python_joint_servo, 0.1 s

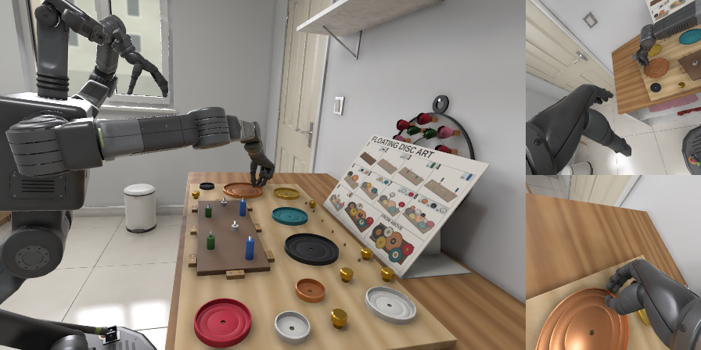R joints 104 0 -107 51 91 -56 35, 647 55 32, -13 -5 -99, 93 34 -14, 11, tips 15 33 124, 24 60 125, 6 60 125, -10 40 66, -21 39 60. L joints 148 65 -73 125 -67 110 -115, 281 250 347, 0 -1 -100, -100 0 0, 96, tips 15 12 123, 21 -106 124, 4 -106 125, -13 -107 122, -28 -104 102. Torso joints 219. Base. Camera 158 -883 372, 46 84 -27, 89 -46 7
right.servo_j([1.812, -0.007, -1.874, 0.889, 1.585, -0.984, 0.604])
right.gripper.move(0.011)
right.move_thumb(0.015, 0.033, 0.124)
right.move_index(0.024, 0.060, 0.125)
right.move_middle(0.006, 0.060, 0.125)
right.move_ring(-0.010, 0.040, 0.066)
right.move_little(-0.021, 0.039, 0.060)
left.servo_j([2.584, 1.126, -1.272, 2.174, -1.161, 1.927, -2.000])
left.gripper.move(0.096)
left.move_thumb(0.015, 0.012, 0.123)
left.move_index(0.021, -0.106, 0.124)
left.move_middle(0.004, -0.106, 0.125)
left.move_ring(-0.013, -0.107, 0.122)
left.move_little(-0.028, -0.104, 0.102)
torso.move(0.219)
base.move(0.000, 0.000, 0.000)

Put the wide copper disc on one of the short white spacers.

right.gripper.move(0.005)
right.move_thumb(0.015, 0.035, 0.124)
right.move_index(0.024, 0.056, 0.125)
right.move_middle(0.006, 0.055, 0.125)
right.move_ring(-0.010, 0.040, 0.067)
right.move_little(-0.021, 0.039, 0.059)
